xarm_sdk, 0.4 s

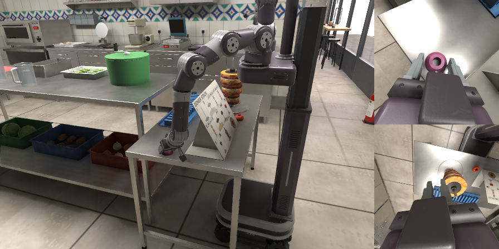R 122 -474 1163, 2 -8 -100, -39 92 -8, 21. L 422 353 721, 52 -50 -69, -70 -71 0, 62. Base. Camera -49 1300 1328, 33 -85 -41, -94 -35 -3
right.set_servo_cartesian([122.2, -474.2, 1163.4, -175.3, -0.7, -157.3])
right.set_gripper_position(185)
left.set_servo_cartesian([421.6, 353.1, 721.4, -179.6, -46.1, -44.8])
left.set_gripper_position(563)
base.move(0.0, 0.0, 0.0)

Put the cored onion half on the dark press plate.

left.set_servo_cartesian([421.5, 352.9, 721.6, -179.8, -46.1, -44.7])
left.set_gripper_position(508)
base.move(0.2, 0.0, 0.0)
